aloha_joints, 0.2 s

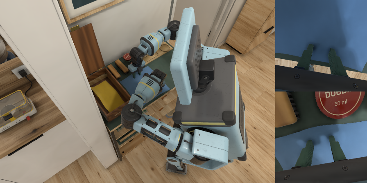R joints 118 51 -94 110 -93 85 -84, 489 -247 853, 1 1 -100, -61 -79 -1, 36. L joints 122 -8 -98 102 85 -80 72, 339 -131 854, 7 -6 -100, -62 -79 0, 36. Torso joints 366. Base. Camera 270 528 1918, 14 -51 -85, -96 -27 0
[2.128, -0.133, -1.702, 1.776, 1.490, -1.400, 1.258, 0.32, 2.065, 0.897, -1.643, 1.913, -1.621, 1.478, -1.465, 0.33, 0.366, 0.000, 0.000, 0.000]

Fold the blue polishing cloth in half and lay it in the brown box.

[2.124, -0.132, -1.707, 1.774, 1.485, -1.396, 1.255, 0.23, 2.060, 0.896, -1.646, 1.912, -1.628, 1.472, -1.464, 0.24, 0.366, 0.000, 0.000, 0.000]
